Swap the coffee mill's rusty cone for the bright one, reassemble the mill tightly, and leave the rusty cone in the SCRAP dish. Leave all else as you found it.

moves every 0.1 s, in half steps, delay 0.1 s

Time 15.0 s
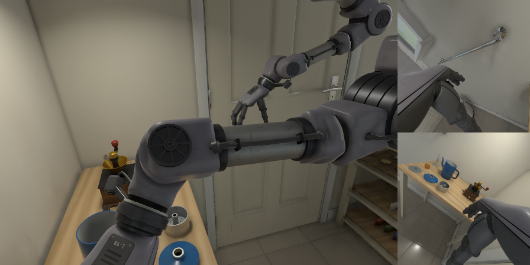C525 R543581453500600500403500475096t515488623i526605624m505606625r484606622l460602603e640501463 L467578281481594472534533588096t515512623i526395624m505394625r484394622l460398603e567529327

L565476399466474536500
L570464400465478541500
L569452409463484545500
L571440416462490549500
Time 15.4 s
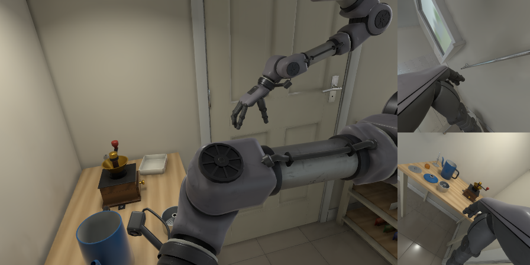C525 R543581453500600500403500475096t515488623i526605624m505606625r484606622l460602603e640501463 L481570259463576447507559580096t515512623i526395624m505394625r484394622l460398603e580532322

L567430429462500551500
L564420446462508549500
L558410461462518549500
L543400478466534547500
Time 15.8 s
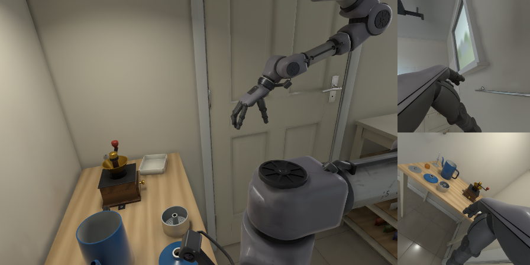C525 R543581453500600500403500475096t515488623i526605624m505606625r484606622l460602603e640501463 L493553247438542434486577562096t515512623i526395624m505394625r484394622l460398603e596533317

L511386492468560536500
L475382508471580517500
L456400528477588496500
L457428542484584476500
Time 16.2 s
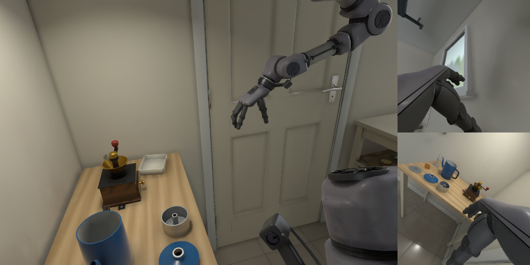C525 R543581453500600500403500475096t515488623i526605624m505606625r484606622l460602603e640501464 L489530250408522468503587550096t515512623i526395624m505394625r484394622l460398603e610526303

L468456548487576464500
L482478548488566453500
L496494545491556447500
L511504539490546441500
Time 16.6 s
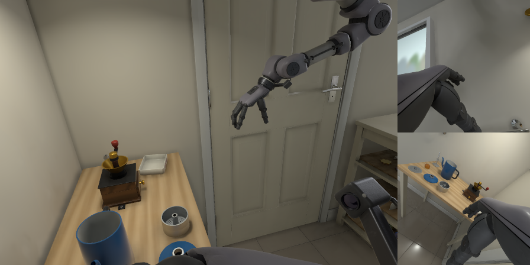C525 R543581453500600500403500475096t515488623i526605624m505606625r484606622l460602603e640501464 L485525261414549509550581530096t515512623i526395624m505394625r484394622l460398603e616513285

L523512528489538439500
L536516518489528439500
L542516507488520441500
L546516498486512442500
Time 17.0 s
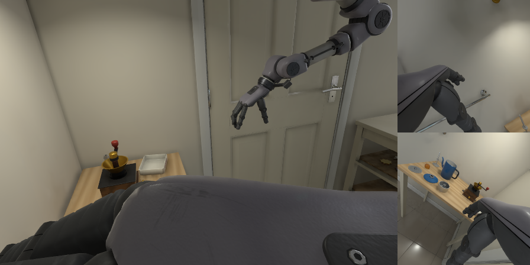C525 R543581453500600500403500475096t515488623i526605624m505606625r484606622l460602603e640501463 L493529266446582520584553510096t515512623i526395624m505394625r484394622l460398603e619499273

L547512492486506446500
L548506485485502452500
L548502481484498458500
L541500481486496464500
